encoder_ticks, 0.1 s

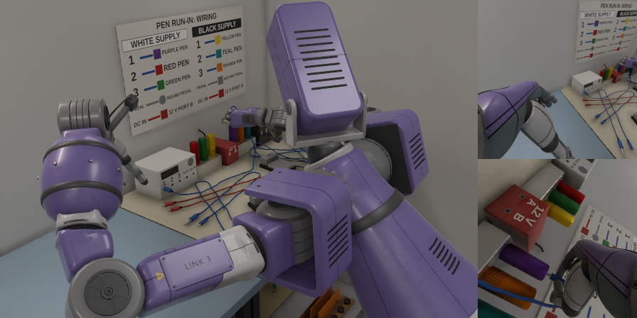R joints 108 66 -78 74 37 4 -39, 745 -457 950, 89 -46 -8, 46 89 3, 0, tips 17 37 105, 19 56 108, 6 44 63, -10 43 56. L joints 121 77 -44 114 108 -81 44, 451 232 1077, -8 -49 -87, -99 17 0, 96, tips 15 12 123, 21 -106 124, 4 -106 125, -13 -107 122. Torso joints 277. Base. Camera -259 741 1456, 58 -71 -40, -79 -62 -5
3282,2803,1165,2888,2473,2092,1605,0,17,37,105,19,56,108,6,44,63,-10,43,56,3423,2919,1542,3347,3280,1126,2544,96,15,12,123,21,-106,124,4,-106,125,-13,-107,122,277,0,0,2048

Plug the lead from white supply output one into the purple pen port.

3272,2802,1174,2886,2472,2093,1601,0,21,57,93,23,37,93,6,44,63,-10,43,56,3423,2918,1542,3346,3279,1126,2544,96,15,12,123,21,-106,124,4,-106,125,-13,-107,122,277,0,0,2048
